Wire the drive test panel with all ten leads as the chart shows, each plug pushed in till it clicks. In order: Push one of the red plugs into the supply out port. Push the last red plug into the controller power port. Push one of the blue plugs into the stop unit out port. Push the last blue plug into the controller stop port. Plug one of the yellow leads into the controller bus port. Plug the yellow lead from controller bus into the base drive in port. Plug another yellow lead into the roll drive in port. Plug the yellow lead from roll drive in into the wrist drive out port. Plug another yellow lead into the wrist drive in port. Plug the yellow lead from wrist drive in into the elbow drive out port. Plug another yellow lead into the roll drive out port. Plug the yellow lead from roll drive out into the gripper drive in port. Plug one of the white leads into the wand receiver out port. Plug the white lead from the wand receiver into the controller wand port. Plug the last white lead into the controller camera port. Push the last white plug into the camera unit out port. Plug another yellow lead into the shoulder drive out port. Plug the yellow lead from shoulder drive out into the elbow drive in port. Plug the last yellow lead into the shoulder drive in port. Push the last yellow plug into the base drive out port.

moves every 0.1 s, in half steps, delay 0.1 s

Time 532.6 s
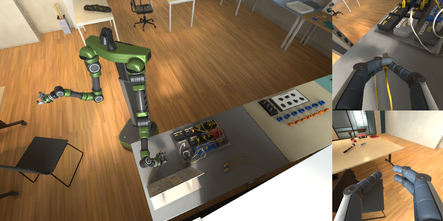C554 R207796496408534520518492598024t500479646i512520647m488520647e319829537 L491859389534563570578523441000t500507642i512500640m488484647e447809446

L506372432476498482500
L504370436476498482500
L501368441474498482500
L500368447474496482500
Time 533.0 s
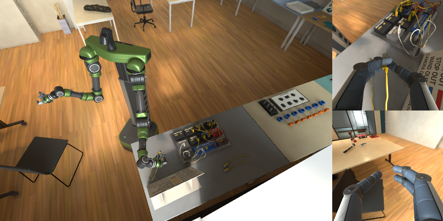C554 R207796496408534520518492598024t500479646i512520647m488520647e319829537 L492839378540568562580508440000t500507643i512501640m488484647e447805441

L499366453474496484500
L496366459474494484500
L495366465474494484500
L495366469472494486500
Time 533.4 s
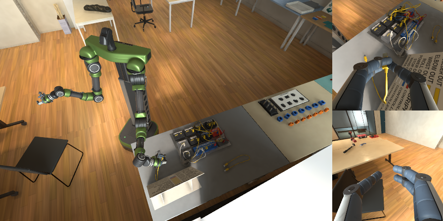C554 R207796496408534520518492598024t500479646i512520647m488520647e319829537 L492819370545572553581492442000t500507643i512501640m488484647e446799436

L494366475472492486500
L491366480472492486500
L490368488474492488500t500483491m500529485
L487370492474492488500
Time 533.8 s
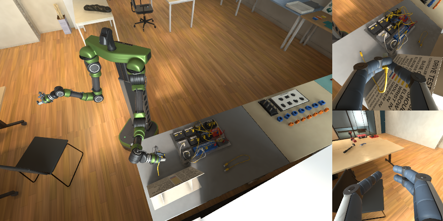C554 R207796496408534520518492598024t500479646i512520647m488520647e319829537 L491798365549576543582477448000t500507643i512501640m488484647e445793431

L488370498473490490500
L488372502471490490500
L487374508471490490500
L486376512471488492500
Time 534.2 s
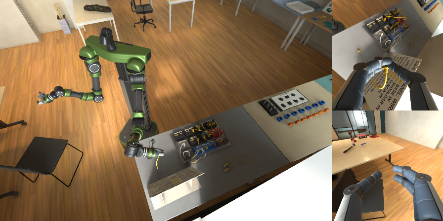C554 R207796496408534520518492598024t500479646i512520647m488520647e319829537 L489778364551579534583465456000t500508643i512501640m488484647e443787426

L483378518471488492500
L485382522473488494500
L484384528473488494500
L485388532473488494500
